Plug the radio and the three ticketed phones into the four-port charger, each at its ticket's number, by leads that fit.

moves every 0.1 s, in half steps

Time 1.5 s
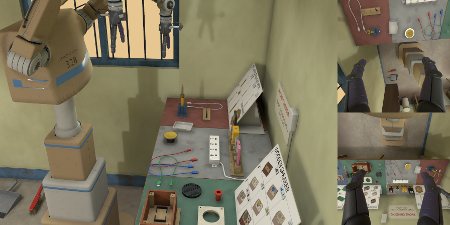C529 R446616615500600500516500599126t500426646i500574647e403547570 L496649690500600500484500401126t500575646i500426647e447569714

R497498497 L497496497
hold
L496498499
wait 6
R496498496 Lt500499500i500501500
R495500482500502500500 L497492497t500488500i500512500
R497504465500506500500 L497490497
R498508442500512500500 L496492496t500489500i500511500
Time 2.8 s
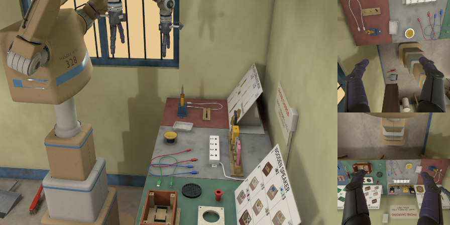C529 R446616612500600500517500599126t500426646i500574647e403546566 L497648690500600500484500401119t500568647i500433647e447569713

R500510425500516500500 Lt500493499i500510499
R501514406500524500500 Lt500494500i500511500
R500516395500530500500 Lt500495500i500511500
R500516390500534500500e497502417 Lt500494500i500512500
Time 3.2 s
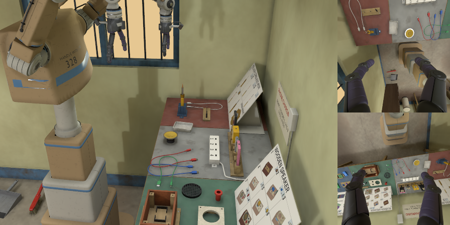C529 R447620593500600501534499594126t500426646i500574647e405545549 L497648690500600500484500401093t500557646i500447647e447569713

R500516390499536499500e490504424 Lt500493500i500512496
R500516390497538500500e492508428 Lt500492500i500512492
R500518390499538501500 Lt500492500i500513485
R501518388500536500500e498522428 Lt500492498i500511487
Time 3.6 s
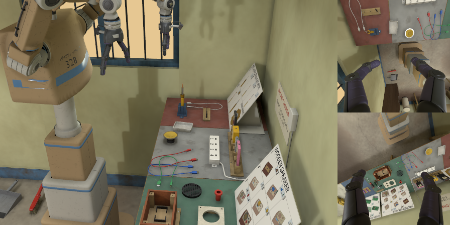C529 R448624569500600501559499581126t500426646i500574647e403547531 L496648690500600500484500401069t500548646i500463639e447569713

R503516392499532499500e495524434 Lt500492494i500510491
R501514404497526500500e492518449 Lt500492491i500510497
R499512418497520500500e491512465 Lt500490488i500511499
R498508442497512500500 Lt500489489i500505500
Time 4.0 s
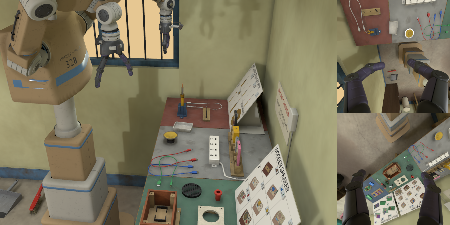C529 R449627550500600501572499569126t500426646i500574647e400551519 L497648690500600500484500401048t500539639i500474631e447569714

R498504460497508500500 Lt500491493i500505500
R499500480 Lt500493497i500503500
Lt500494499
Lt500495500
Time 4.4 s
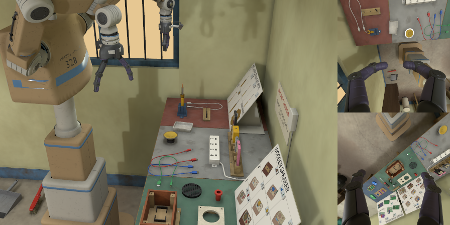C529 R450628543500600500576500565126t500426646i500574647e400552517 L496648690500600500484500401030t500527630i500480630e447569713

hold
Lt500495499i500505498
Lt500496500i500500501
L494496500t500497498i500505498
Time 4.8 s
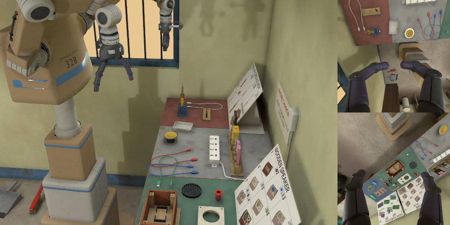C529 R450628543500600500576500565126t500426646i500574647e400552517 L496648690500600500484500401021t500521630i500483630e447569713

R494496500 L493494499t500499500i500498501
Lt500499500
hold
hold
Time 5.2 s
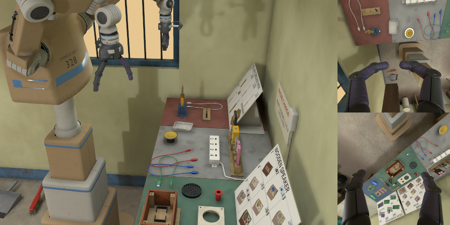C529 R449628543500600500576500565126t500426646i500574647e399552517 L496647690500600500484500401021t500520630i500482631e447568714

hold
L496498499
L497502492497498500500
L498508485494496500500
L499514475492494500500
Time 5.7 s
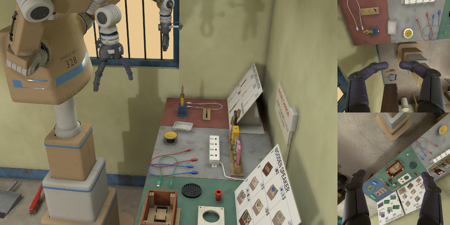C529 R449628543500600500576500565126t500426646i500574647e400552517 L496648688499600498485498401021t500520630i500481631e447569714

L498520466487492502500e518528500
L501524457485490502500e521536503
L500526452480486504500e523540504
L499528445479482505500e522546506
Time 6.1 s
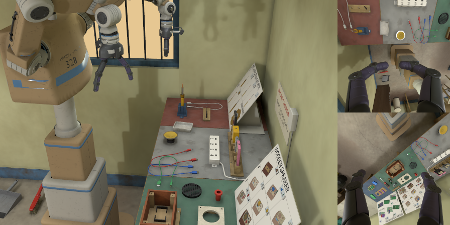C529 R449628543500600500576500565126t500426646i500574647e400552517 L497653680498599489491489401021t500519630i500481631e451576715

L498528439475478507500e522554509
L501526436471474509500e519560515
L502524438467468510500e516564518
L505520440467462513500e514568518
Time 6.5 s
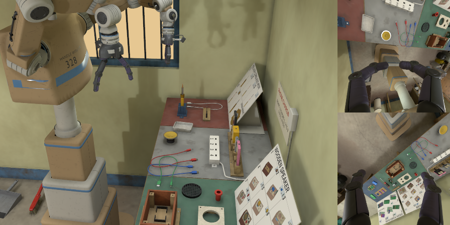C529 R449628543500600500576500565126t500426646i500574647e399552517 L498659667496595470510471405021t500519630i500481631e455588719

L510516447464456516500e508574524
L516510458463452518500e501574528
L522506469461446522500e496576529
L532504486460438526500e489582530
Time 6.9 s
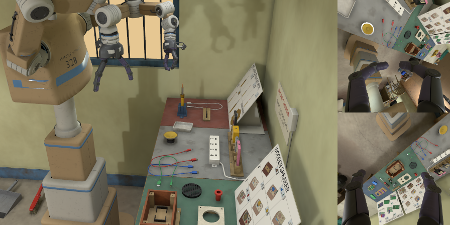C529 R449628543500600500576500565126t500426646i500574647e399552517 L502663655500582443550450429021t500519630i500481631e455603724

L541502505460432529500e481580534
L547502529461430532500e471576536
L554502554459424533500e464574540
L555504579462422533500e457568542
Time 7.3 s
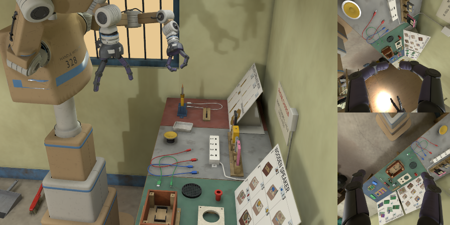C529 R450628543500600500576500565126t500426646i500574647e399552516 L513663660519565426586453481021t500519630i500481631e449620733

L556504602464418534500e450560541
R496498499 L559506623461412535500e447554541
L565504623457408536500e448550528
L576502598448400537500e461558508
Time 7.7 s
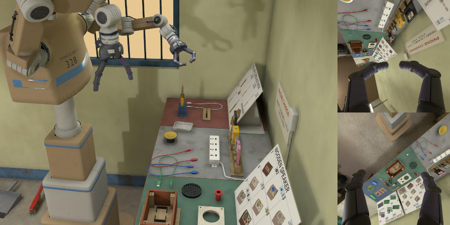C529 R449628544500600500576500565126t500426646i500574647e399552517 L527665685550552431585482549021t500519630i500481631e438631741

L583496548437398534500e481568483
L585488501422400532500
L576484472409404529500
L556484462400408528500e503580425
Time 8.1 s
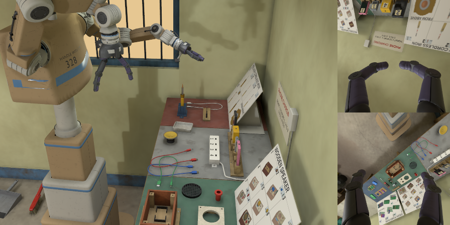C529 R450628543500600500576500565126t500426646i500574647e399552517 L546663691581538456529540587022t500519630i500481631e436647734

L535490467391410531500e500574419
L514498478386412532500e497570411
L495508493380412532500e492564407
L479518508377408535500e491554406
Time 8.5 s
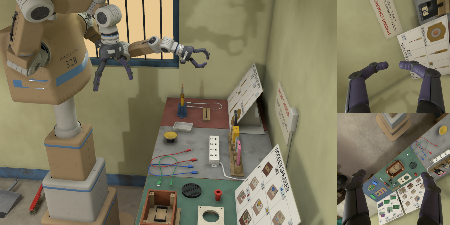C529 R449628543500600500576500565126t500426646i500574647e399552517 L551664689593534486470592525022t500519630i500481631e434661717

L464522525379408536500e495540407
L454518539389412537500e501524415
L453504552407424535500e513506431
L455492556425438532500e526492448
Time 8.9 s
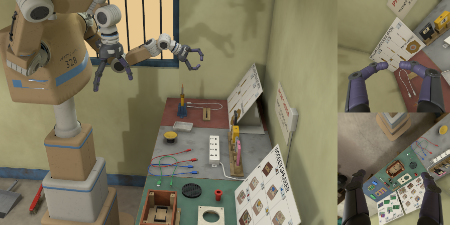C529 R449628543500600500576500565126t500426646i500574647e400552517 L542670699582556507463562431022t500519630i500481631e433668700

L457484553445452526500
L457484550456462522500
L460486542463472520500
L462488530470478519500
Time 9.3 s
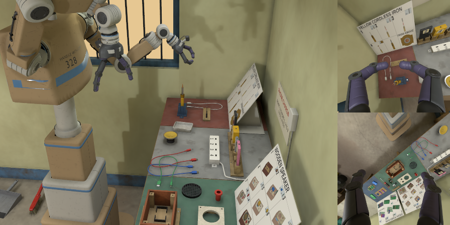C529 R449628543500600500576500565126t500426646i500574647e399552517 L533670711569572506480527406022t500519630i500481631e438665692

L464490522474482517500
L465494515475484515500e519482488
L469496510479488511500e518484486
L475500507485492511500e512488492
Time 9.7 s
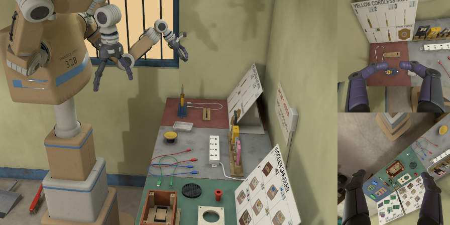C529 R449628543500600500576500565126t500426646i500574647e399552517 L525670715561579499490507401022t500519630i500481631e441662689

L480498504489494509500e511490497
L487498502492496506500
L492496500
hold
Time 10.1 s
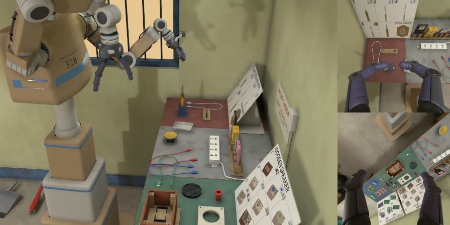C529 R449628543500600500576500565126t500426646i500574647e399552517 L522670716557582496493500400022t500519630i500481631e442661688

hold
hold
hold
B503504499
B510510498
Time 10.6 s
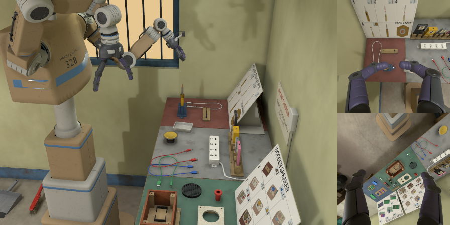C529 R449628543500600500576500565126t500426646i500574647e400552517 L522670716557582496493500400022t500519630i500481631e443661689

B518518497
R505498507500500500500 B524526497
B530532496
B535537494
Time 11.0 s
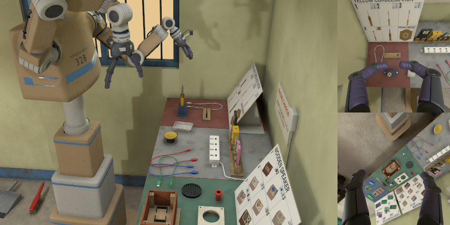C529 R461628551500600500576500565126t500426646i500574647e411552526 L535670723557582496492500400022t500519630i500481631e455661697

B538540494
B540542494
B541543494
B538541494
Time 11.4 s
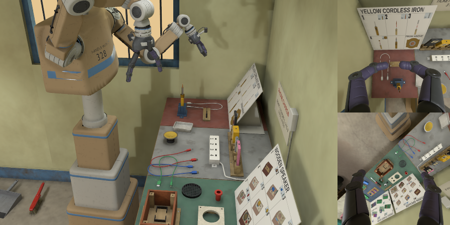C529 R479628565500600500577500563126t500426646i500574647e428552539 L557670735557582494490500400022t500519630i500481631e476661710

B536538494
B531532495
B526528496
B519521497
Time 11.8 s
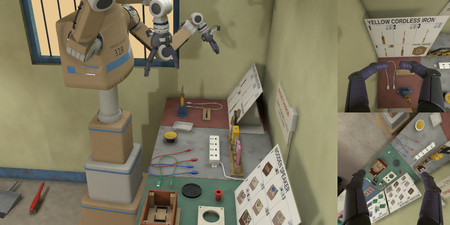C529 R494628576500600500578500562126t500426646i500574647e442552550 L574671744557582493489500401022t500519630i500481631e493661720

B512512498
hold
hold
hold
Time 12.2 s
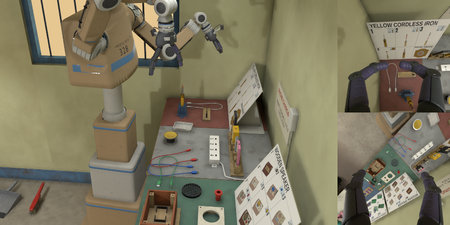C529 R496628577500600500579500562126t500426646i500574647e445552552 L578670746557582493488500401022t500519630i500481631e497661722

hold
hold
R501500501 L501502501
R497510500e516528488 L497508500e497514506
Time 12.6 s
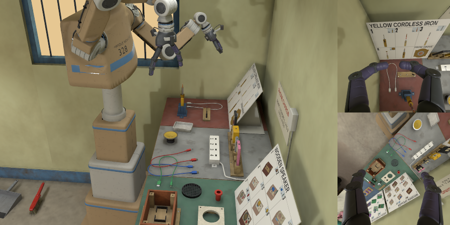C529 R497628577500600500579500562126t500426646i500574647e445552553 L578671746557582493488500401022t500519630i500481631e497661722

R493526499e529558477 L494522497e496532510
R494540497e530572479 L496538499e495544512
R497550497e522564488 L497548500e493548510
R497548500e511552497 L497546500e495546509
